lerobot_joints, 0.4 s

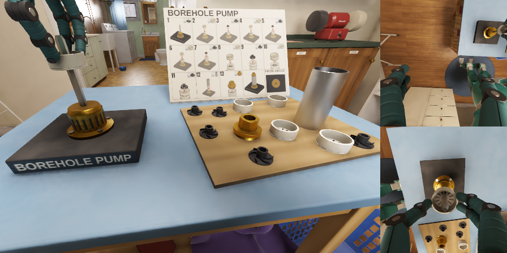R joints 125 14 -81 60 103 -87 73, 496 150 182, 1 2 -100, 100 0 1, 46, tips 0 -31 145, 12 32 147, -12 32 146. L joints 34 138 0 68 -47 116 -96, 342 508 492, 0 0 -100, 0 -100 0, 126, tips 0 75 145, 12 -74 147, -12 -74 147. Torso joints 415. Base. Head -8 31. Camera 189 -12 208, 85 -11 -52, -13 -99 0
{"right_j1.pos": 125.2, "right_j2.pos": 13.5, "right_j3.pos": -81.4, "right_j4.pos": 60.0, "right_j5.pos": 103.0, "right_j6.pos": -86.8, "right_j7.pos": 72.7, "right_grip.pos": 36, "right_thumb_x.pos": 0.0, "right_thumb_y.pos": -31.2, "right_thumb_z.pos": 145.4, "right_index_x.pos": 11.5, "right_index_y.pos": 31.7, "right_index_z.pos": 146.6, "right_middle_x.pos": -11.5, "right_middle_y.pos": 32.0, "right_middle_z.pos": 146.4, "left_j1.pos": 33.6, "left_j2.pos": 138.3, "left_j3.pos": 0.5, "left_j4.pos": 68.4, "left_j5.pos": -47.5, "left_j6.pos": 115.5, "left_j7.pos": -96.0, "left_grip.pos": 100, "left_thumb_x.pos": 0.0, "left_thumb_y.pos": 75.1, "left_thumb_z.pos": 145.4, "left_index_x.pos": 11.5, "left_index_y.pos": -74.1, "left_index_z.pos": 146.5, "left_middle_x.pos": -11.5, "left_middle_y.pos": -74.1, "left_middle_z.pos": 146.5, "t1.pos": 414.7, "forward.pos": 0.0, "left.pos": 0.0, "turn_left.pos": 0.0, "pan.pos": -7.6, "tilt.pos": 31.1}

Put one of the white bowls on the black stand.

{"right_j1.pos": 120.9, "right_j2.pos": 12.3, "right_j3.pos": -84.9, "right_j4.pos": 61.3, "right_j5.pos": 100.7, "right_j6.pos": -81.5, "right_j7.pos": 73.6, "right_grip.pos": 24, "right_thumb_x.pos": 0.0, "right_thumb_y.pos": -20.5, "right_thumb_z.pos": 143.1, "right_index_x.pos": 11.5, "right_index_y.pos": 23.4, "right_index_z.pos": 145.3, "right_middle_x.pos": -11.5, "right_middle_y.pos": 23.6, "right_middle_z.pos": 145.4, "left_j1.pos": 33.5, "left_j2.pos": 138.2, "left_j3.pos": 0.5, "left_j4.pos": 68.4, "left_j5.pos": -47.5, "left_j6.pos": 115.4, "left_j7.pos": -96.0, "left_grip.pos": 100, "left_thumb_x.pos": 0.0, "left_thumb_y.pos": 75.1, "left_thumb_z.pos": 145.4, "left_index_x.pos": 11.5, "left_index_y.pos": -74.1, "left_index_z.pos": 146.5, "left_middle_x.pos": -11.5, "left_middle_y.pos": -74.1, "left_middle_z.pos": 146.5, "t1.pos": 415.1, "forward.pos": -0.1, "left.pos": 0.2, "turn_left.pos": 0.0, "pan.pos": -7.6, "tilt.pos": 31.1}
